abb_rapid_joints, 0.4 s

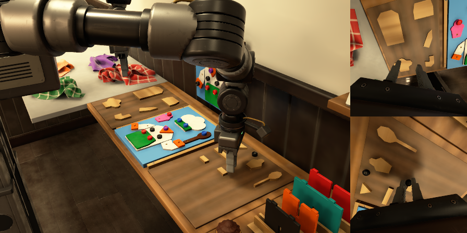R joints 88 35 -122 92 -57 -3 8, 520 -301 39, 0 0 -100, -65 -76 0, 16. L joints 104 37 -124 137 -64 -10 -12, 365 262 149, 0 0 -100, -28 -96 0, 41. Torso joints 892. Base. Camera 153 -964 607, 27 83 -48, 94 -34 -6
T_ROB_R: MoveAbsJ [88.3,34.8,-121.9,92.4,-57.0,-2.7,8.1], vmax, fine, tool0;
T_ROB_R: g_MoveTo 15.7;
T_ROB_L: MoveAbsJ [104.4,37.3,-124.4,137.1,-64.1,-10.0,-12.4], vmax, fine, tool0;
T_ROB_L: g_MoveTo 40.6;
Set_torso [892.5];
Set_base [0.0,0.0,0.0];

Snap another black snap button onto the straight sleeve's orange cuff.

T_ROB_R: MoveAbsJ [91.6,29.5,-119.5,104.2,-62.0,-5.4,23.4], vmax, fine, tool0;
T_ROB_R: g_MoveTo 0.0;
T_ROB_L: MoveAbsJ [104.3,37.4,-124.5,137.0,-64.0,-10.0,-12.7], vmax, fine, tool0;
Set_base [-0.1,0.0,0.0];
